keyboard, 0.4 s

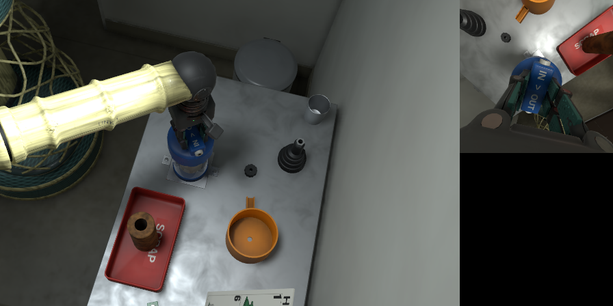R -9 1013 477, 0 100 0, -92 0 -39, 34. Base. Camera 1213, 7 92 39, 100 -7 0

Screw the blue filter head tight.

> f1 e46 x34
